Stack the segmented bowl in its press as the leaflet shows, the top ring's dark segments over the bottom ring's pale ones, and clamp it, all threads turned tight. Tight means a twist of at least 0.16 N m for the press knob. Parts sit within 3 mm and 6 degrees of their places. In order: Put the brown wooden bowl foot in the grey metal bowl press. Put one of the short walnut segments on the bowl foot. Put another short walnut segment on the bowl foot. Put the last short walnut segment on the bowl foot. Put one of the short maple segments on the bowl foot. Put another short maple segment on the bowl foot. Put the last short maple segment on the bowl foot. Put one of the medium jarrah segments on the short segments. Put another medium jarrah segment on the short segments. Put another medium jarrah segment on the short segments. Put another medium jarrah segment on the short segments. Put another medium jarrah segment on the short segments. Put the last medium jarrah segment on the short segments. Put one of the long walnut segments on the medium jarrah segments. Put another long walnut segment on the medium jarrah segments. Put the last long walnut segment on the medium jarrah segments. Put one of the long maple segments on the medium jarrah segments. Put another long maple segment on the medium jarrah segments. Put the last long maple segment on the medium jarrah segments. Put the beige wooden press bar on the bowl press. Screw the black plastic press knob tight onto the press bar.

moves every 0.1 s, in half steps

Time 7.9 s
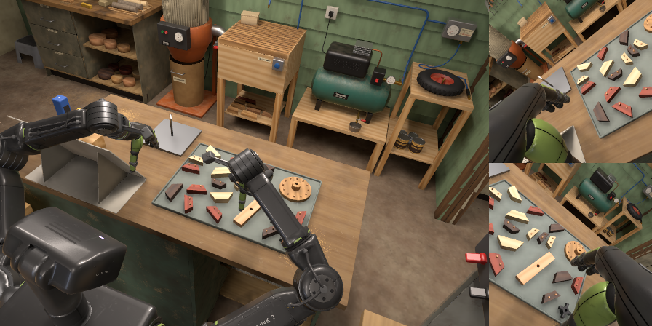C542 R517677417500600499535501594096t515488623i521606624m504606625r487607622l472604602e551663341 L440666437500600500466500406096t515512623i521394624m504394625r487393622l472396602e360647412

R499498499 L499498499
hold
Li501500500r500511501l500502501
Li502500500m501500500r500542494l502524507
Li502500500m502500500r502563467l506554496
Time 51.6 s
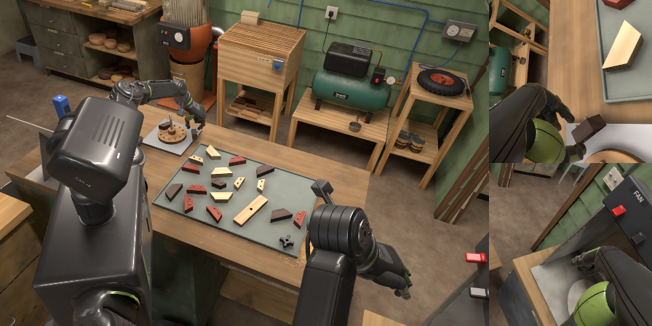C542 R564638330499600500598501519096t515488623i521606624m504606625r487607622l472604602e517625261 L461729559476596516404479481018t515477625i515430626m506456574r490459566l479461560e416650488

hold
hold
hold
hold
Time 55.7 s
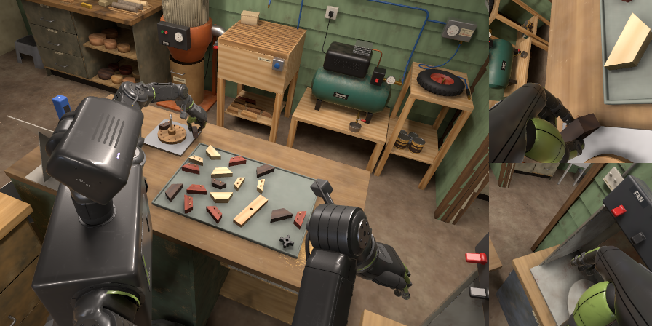C542 R564638329499600500598501519096t515488623i521606624m504606625r487607622l472604602e517625261 L462733561477596515405482473008t515470624i516438625m506455562r490457556l478458551e417651488

L530484491509462478500
L529488492509462478500
Re501500501 L529490492510462479500e492478497
L527492494510466482500e501476499
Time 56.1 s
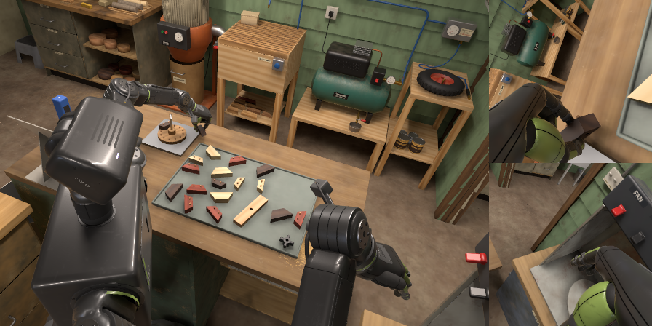C542 R564638329499600500598501519096t515488623i521606624m504606625r487607622l472604602e517625261 L469730559488598517416499447008t515470624i516438625m506455562r490457556l478458551e412647487

L521496494509474486500
L517496492509480489500
L516498491507482490500
L514498492507480490500
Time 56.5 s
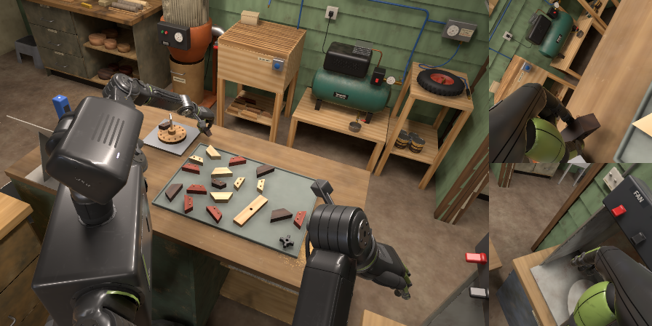C542 R564638329499600500598501519096t515488623i521606624m504606625r487607622l472604602e517625261 L473730558493597522426510434008t515470624i516438625m506455562r490457556l478458551e413644487

L516498493507480490500
L514498495507480490500
L519500493510476490500
L527502491517466489500
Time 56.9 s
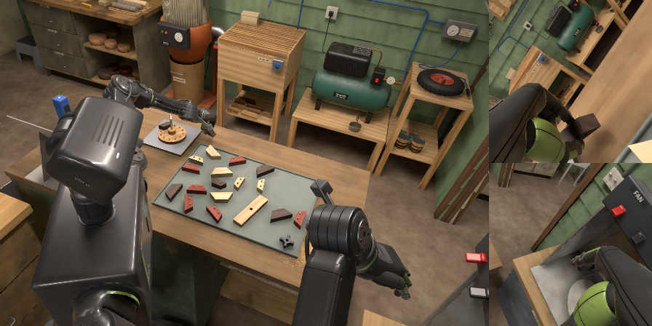C542 R564638329499600500598501519096t515488623i521606624m504606625r487607622l472604602e517625261 L477731557496596527438519424008t515470624i516438625m506455562r490457556l478458551e413646487

L536500491523456487500
L544502491526450484500
L550508489533444485500
L551516487534444490500
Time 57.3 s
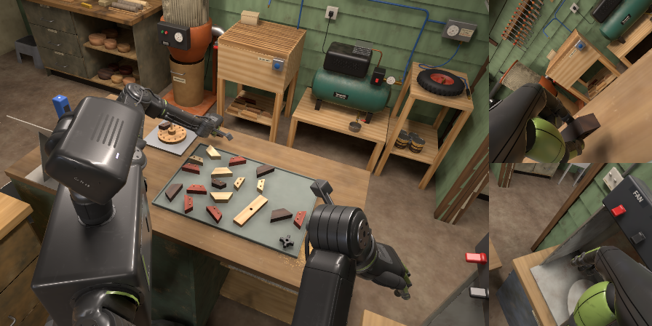C542 R564638329499600500598501519096t515488623i521606624m504606625r487607622l472604602e517625261 L486732557493590543471540413008t515470624i516438625m506455562r490457556l478458551e424654489

L544520489530450494500
L534524490524460496500
L517528492516476499500
L506526495508488500500
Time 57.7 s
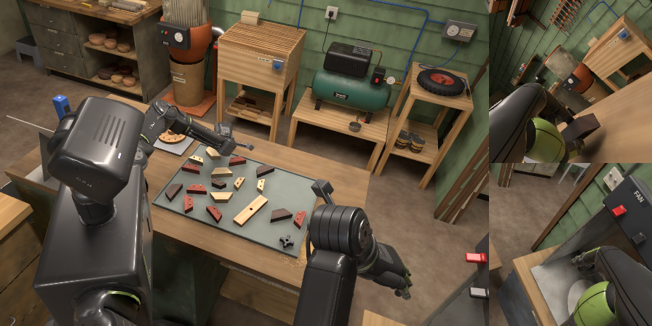C542 R564638329499600500598501519096t515488623i521606624m504606625r487607622l472604602e517625261 L494736555483582555497555416008t515470624i516438625m506455562r490457556l478458551e442667488

hold
L497502497
hold
hold
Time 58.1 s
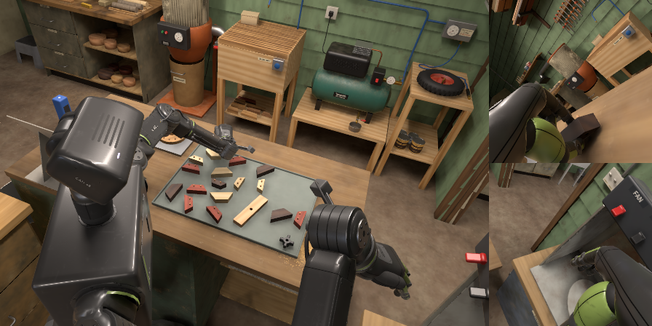C542 R564638329499600500598501519096t515488623i521606624m504606625r487607622l472604602e517625260 L494739555481581556499557418008t515470624i516438625m506455562r490457556l478458551e444669487

hold
L500500497
L499502499t501487496i502513496
L499500499t500496499i500504499
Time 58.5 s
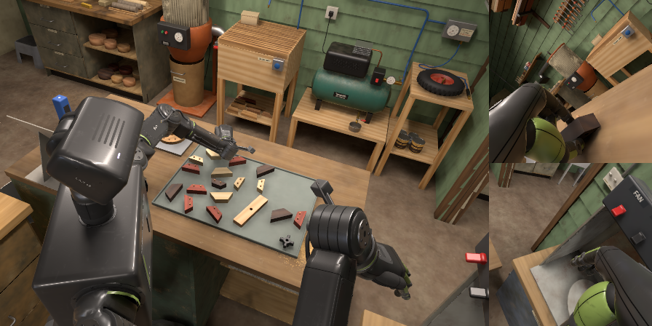C542 R564638329499600500598501519096t515488623i521606624m504606625r487607622l472604602e517625261 L494740555481581556499557418008t515470624i516438625m506455562r490457556l478458551e444669487

Lt500501500i500499500
Lt500503500i500498500
hold
hold
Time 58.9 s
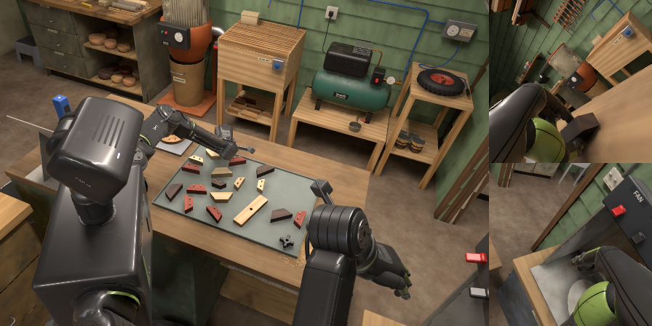C542 R564638329499600500598501519096t515488623i521606624m504606625r487607622l472604602e517625261 L494740555481581556499557418010t515470624i515434626m506455562r490457556l478458551e444669487

Lt500505501i500499500
L499496493t500506501
L499496490t500507501
L499496487t500507501
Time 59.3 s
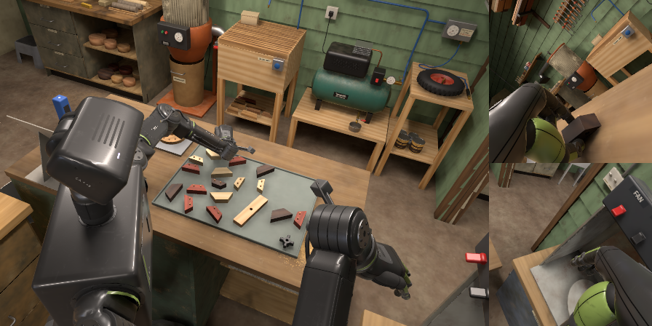C542 R564638329499600500598501519096t515488623i521606624m504606625r487607622l472604602e517625261 L494740555481581556499557418012t515471624i515434626m506455562r490457556l478458551e444669487

L498496486t500507501
L498496486
L499494487497500500500t501509501i500496500m500501502r500501501l500501501
L499492490494500500500t501509500m500502506r500501502
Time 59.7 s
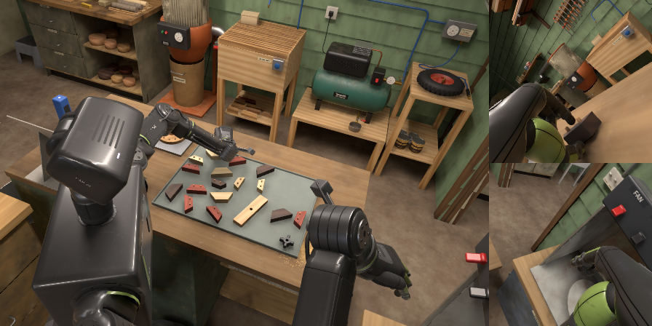C542 R564638329499600500598501519096t515488623i521606624m504606625r487607622l472604602e517625261 L494739552481581555499556417016t515475624i515432626m506455563r490457556l478459551e443668487

L499490493489500500500t501508500m500502507r500502506l501502505
L499486496480500499500t500506500m500501507r500501504l501501504
L499480499476498501500m500500503
L500476506466496505500t499496500m500500502r500502503l500500502
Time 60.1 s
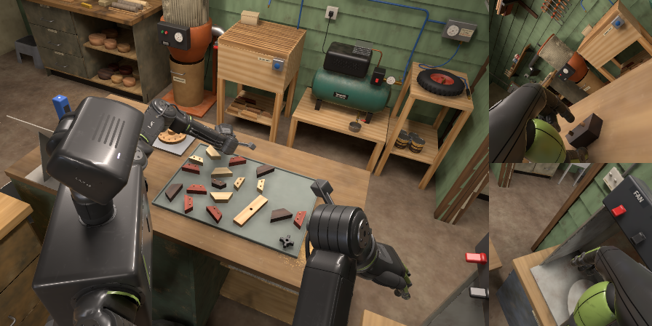C542 R564638329499600500598501519096t515488623i521606624m504606625r487607622l472604602e517625261 L494737551481588544499545411025t516483624i515429626m506457571r490459561l478460555e440665488

L503476511456496509500t500494500m500500502r500502503
L504476513452498513500r500501503l500500502
L507478513451498516500t500497500m500500502
L507482513457500516500m500499502r500499501l500500502
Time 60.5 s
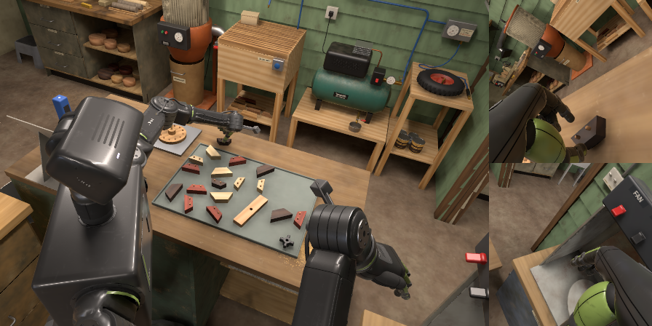C542 R564638329499600500598501519096t515488623i521606624m504606625r487607622l472604602e517625261 L495733553471595512500512401019t516477624i515429626m506457573r490461564l478460557e444662488

L505486509467500512500r500499501
L501492501483500508500r500499501l501500501
Ll501500501
hold
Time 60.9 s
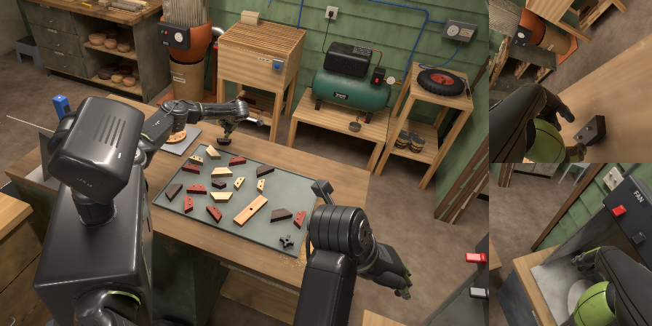C542 R564638329499600500598501519096t515488623i521606624m504606625r487607622l472604602e517625260 L496732554465594496499496400019t515477624i515429626m506456574r490460566l479461559e452664487

L496494498501500499500
hold
L499500499
L499516496
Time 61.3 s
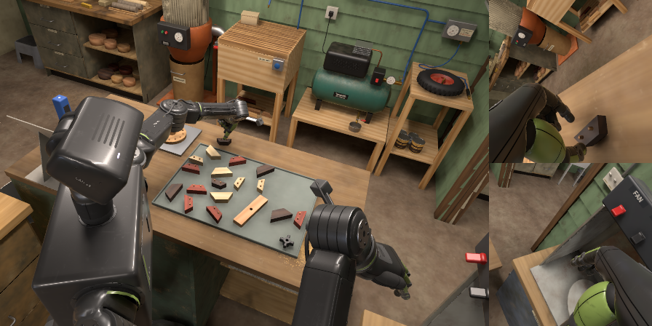C542 R564638329499600500598501519096t515488623i521606624m504606625r487607622l472604602e517625260 L496732554466594497499496400019t515477624i515429626m506456574r490460566l479461559e451664487

L499532496
L499538496
L500532497
L499518499
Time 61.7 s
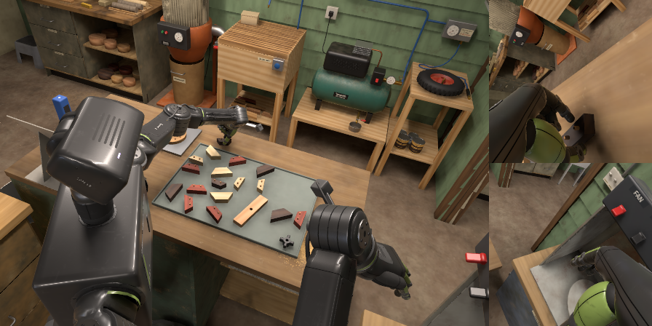C542 R564638329499600500598501519096t515488623i521606624m504606625r487607622l472604602e517625260 L496740554466594497499496400019t515477624i515429626m506456574r490460566l479461559e454667485

hold
L497496497
Lt500495500i500507499
hold
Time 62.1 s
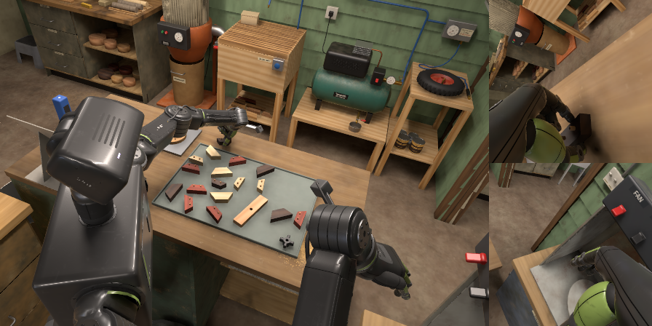C542 R564638329499600500598501519096t515488623i521606624m504606625r487607622l472604602e517625260 L496740554466594497499496400018t515477624i515429626m506456574r490460566l479461559e454668485

L497498497t500496500
hold
Lt500492498i501508498m500500498r500500498l500500498
Lt501486496i502514496m500500497r500500497
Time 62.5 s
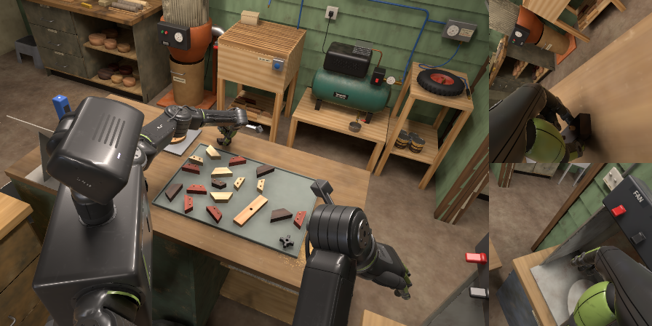C542 R564638329499600500598501519096t515488623i521606624m504606625r487607622l472604602e517625260 L496741554466594497499496400010t515471624i516436625m506456573r490460565l479460558e454668485

Lt501484495i502516495m500500497l501500497
Li502516495m500500497r500500497
Lm500500497r500500497l501500498
Lm500500497r500500497l500500498
Lm500500497r500500497l500500498
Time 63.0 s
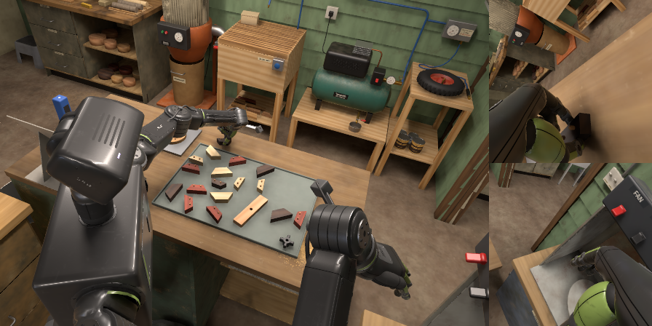C542 R564638329499600500598501519096t515488623i521606624m504606625r487607622l472604602e517625260 L496741554466594497499496400009t515471624i515437625m506456568r491460560l479460554e454668485

hold
Lm500500497r500499497l500499498
L499494499
L497478497m500500497l500499498
L497456497m500499498r499499499
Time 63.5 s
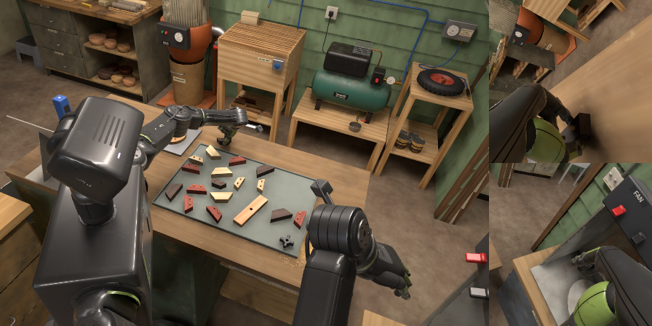C542 R564638329499600500598501519096t515488623i521606624m504606625r487607622l472604602e517625260 L496739554466594497499496400009t515471624i515437625m507456564r491459557l479459552e453667485

L494436500500504500500
L486424505500512500500
L457428521500536500500r500498499l500499499
L428440535501560499500
